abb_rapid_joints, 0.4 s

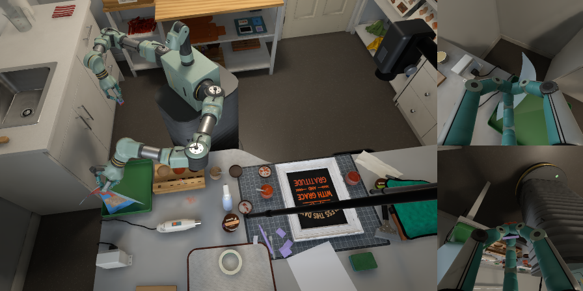R joints 102 70 -87 124 -97 101 48, 369 -262 199, -3 34 -94, -91 38 17, 1, tips 0 -8 146, 7 1 146, -9 7 147. L joints 104 44 -94 97 -139 75 -25, 685 228 270, 74 -7 -67, 26 -89 37, 0, tips 0 7 132, 8 1 132, -4 -6 132. Torso joints 263. Base. Camera 542 931 1280, -30 -44 -84, -76 65 -7
T_ROB_R: MoveAbsJ [101.7,69.7,-86.8,123.7,-97.3,101.2,48.4], vmax, fine, tool0;
T_ROB_R: g_MoveTo 1.4;
T_ROB_R: Set_thumb [0.0,-7.9,146.2];
T_ROB_R: Set_index [6.7,0.5,145.6];
T_ROB_R: Set_middle [-9.0,7.0,147.5];
T_ROB_L: MoveAbsJ [103.5,44.0,-93.7,97.2,-139.0,74.8,-24.7], vmax, fine, tool0;
T_ROB_L: g_MoveTo 0.0;
T_ROB_L: Set_thumb [0.0,6.8,131.9];
T_ROB_L: Set_index [7.8,0.8,131.8];
T_ROB_L: Set_middle [-3.7,-5.5,132.2];
Set_torso [263.3];
Set_base [0.0,0.0,0.0];

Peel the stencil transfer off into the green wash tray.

T_ROB_R: g_MoveTo 0.2;
T_ROB_R: Set_thumb [0.0,2.8,140.7];
T_ROB_R: Set_index [-8.2,-4.6,137.1];
T_ROB_R: Set_middle [6.1,-4.1,137.3];
T_ROB_L: MoveAbsJ [104.5,44.1,-91.7,94.0,-134.3,71.5,-31.4], vmax, fine, tool0;
T_ROB_L: g_MoveTo 4.6;
T_ROB_L: Set_thumb [0.0,-5.6,122.1];
T_ROB_L: Set_index [-10.9,6.9,116.9];
T_ROB_L: Set_middle [11.5,6.6,116.3];
